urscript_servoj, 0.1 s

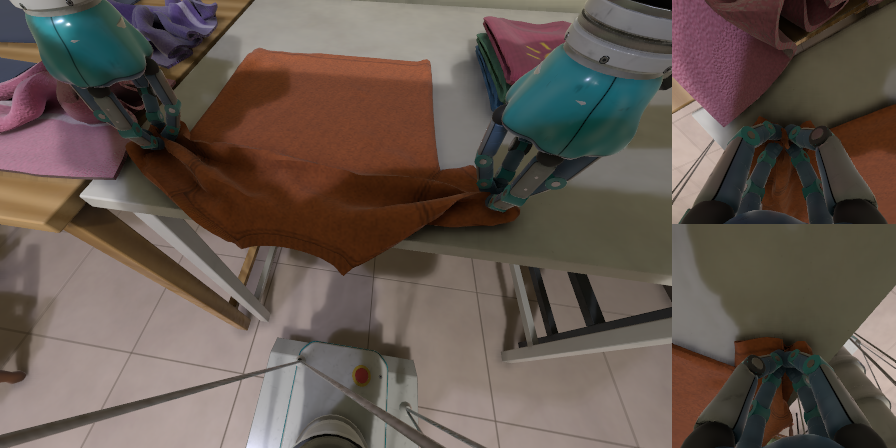R joints 71 43 -86 119 -109 77 109, 338 -129 26, 0 1 -100, -96 29 1, 4, tips 0 -6 125, 4 0 123, 0 11 123, -4 0 124. L joints 79 65 -102 120 -103 60 92, 370 267 25, 0 1 -100, 95 30 0, 6, tips 0 9 123, 9 0 123, 0 -10 123, -9 0 123. Torso joints 409. Base. Head 9 57. Camera 146 10 227, 53 8 -84, 15 -99 0
servoj([1.2424, 0.7554, -1.4993, 2.0826, -1.9094, 1.3352, 1.9071]) # right
rq_move(248) # right
set_thumb([0.000, -0.006, 0.125]) # right
set_index([0.004, 0.000, 0.123]) # right
set_middle([0.000, 0.011, 0.123]) # right
set_ring([-0.004, 0.000, 0.124]) # right
servoj([1.3871, 1.1333, -1.7739, 2.0924, -1.8021, 1.0503, 1.5973]) # left
rq_move(242) # left
set_thumb([0.000, 0.009, 0.123]) # left
set_index([0.009, 0.000, 0.123]) # left
set_middle([0.000, -0.010, 0.123]) # left
set_ring([-0.009, 0.000, 0.123]) # left
set_torso([0.409])
set_base([0.000, 0.000, 0.0000])
set_head([0.1508, 1.0017])

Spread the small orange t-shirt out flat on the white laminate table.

servoj([1.2344, 0.7829, -1.4754, 2.0985, -1.8856, 1.3163, 1.9117]) # right
rq_move(255) # right
set_thumb([0.000, 0.020, 0.106]) # right
set_index([-0.026, 0.000, 0.098]) # right
set_middle([0.000, -0.020, 0.099]) # right
set_ring([0.028, 0.000, 0.096]) # right
servoj([1.3806, 1.1704, -1.7605, 2.1119, -1.7800, 1.0265, 1.5933]) # left
rq_move(255) # left
set_thumb([0.000, -0.013, 0.108]) # left
set_index([-0.021, 0.000, 0.099]) # left
set_middle([0.000, 0.020, 0.099]) # left
set_ring([0.021, 0.000, 0.099]) # left
